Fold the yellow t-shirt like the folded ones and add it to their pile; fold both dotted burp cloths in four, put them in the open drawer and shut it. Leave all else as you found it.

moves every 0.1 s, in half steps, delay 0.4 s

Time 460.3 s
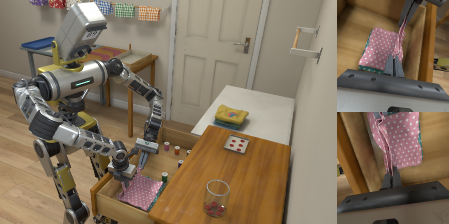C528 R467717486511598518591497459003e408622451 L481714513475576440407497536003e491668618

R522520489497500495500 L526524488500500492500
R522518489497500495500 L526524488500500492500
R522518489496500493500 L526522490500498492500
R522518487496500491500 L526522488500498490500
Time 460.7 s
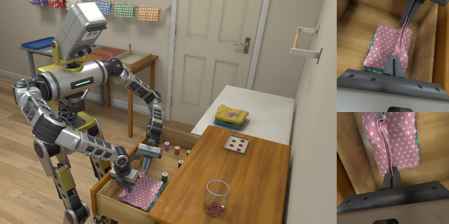C528 R471722485516597516591492459003e410625453 L485720511479577440406502535003e489671615

R520520489496500491500e501524504 L526522488500498490500
R520518489496500491500e498526502 L526522488500498490500
R520516489496500491500 L526522490499500488500
R520514489496500491500 L525520490499500488500
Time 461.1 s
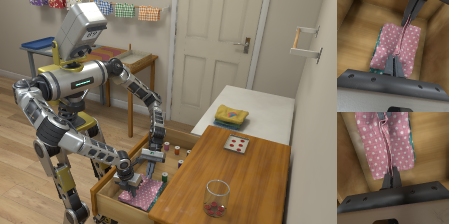C528 R476726482521597514590487459003e411629454 L491724508484578440407508535003e489672612

R517514492496500493500 L523518491500498490500
R512510491497500495500 L519514494501498494500
R509506494 L516510497501500494500
R505504495499500496500 L510506498501500496500
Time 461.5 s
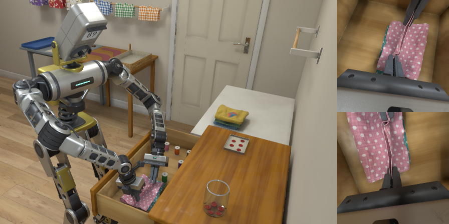C528 R481731480527596511589479459003e412634455 L496729505491579439408516535003e488673609

hold
hold
hold
hold
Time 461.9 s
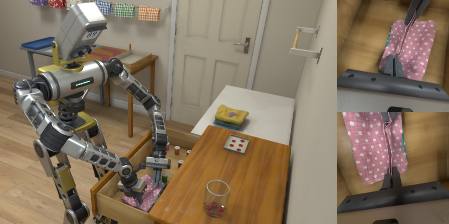C528 R483732479530595510588476460003e412635456 L499731504494579439408519535003e488674607

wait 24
R507498496498500500515 L510500498502498500517
R515498493498500500525 L517498494502498500527
R519496494 L517492494
R517498494 L514490497
R519498492 L511488502
R520498489 L510486506
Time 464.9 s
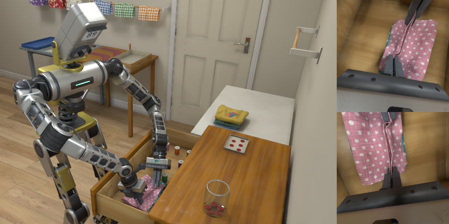C528 R484732478530595509588476460028e413636457 L501731504494580440408519534030e489674606

R522498489500500498500 L508484507
R519500492 L508484507500500500503
R517500492500500498500 L506484507502500498500
R515498493 L504484507503500497500
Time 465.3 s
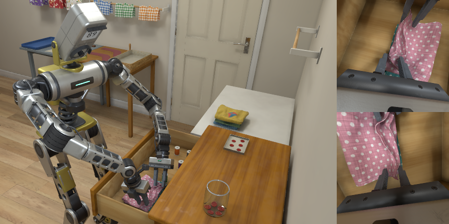C528 R488731477530595509588476460028e414637459 L503729504494580440408519534030e490673606

R513496495498500498500 L504482507504498499500
R511496495 L502482508506498499500
R511494495500500498500 L502482508505498497500
R509494494 L500480508505498497503
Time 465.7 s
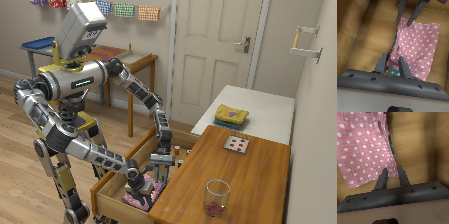C528 R492731475531595509588475460028e416639460 L504726505495580441408520534033e491671608

R507492496500500498500 L500478508505498497500
R506492499 L499480506505500497500
L498488502504500499500
hold
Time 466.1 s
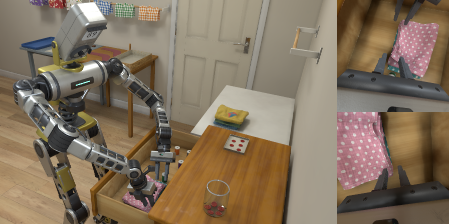C528 R494730474532594508588473460028e416639461 L505721507498583444408520533036e492670608

R502500498
hold
hold
R496490501500500502503 L499492504502502500500e506490501
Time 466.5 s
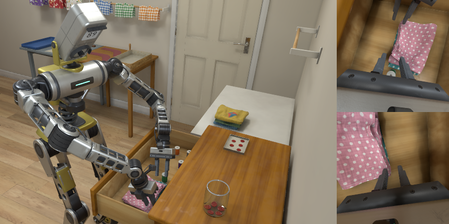C528 R495729474533594508588473460028e417639461 L505718508499584446408520534036e493668609

R495478503500500502508 L497484507506504499504e511484502
R492464502499500504500 L496474509507508496500
R489458505499500506504 L494470511509510496504
R489452505501500506500 L495468513511510495500
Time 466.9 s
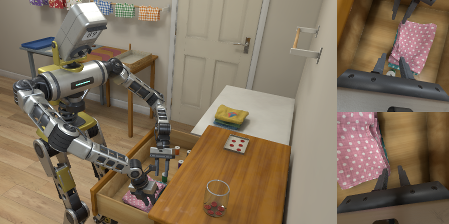C528 R495729474533594508588473460029e416638461 L504719508499584446408520534036e493668609

R489452505501500506505 L495466513511510495500
R491452504502502508500 L493466514511510495500
R491454506502502508504 L493466514511510495505
R491460504501500506500 L496470511510510498500
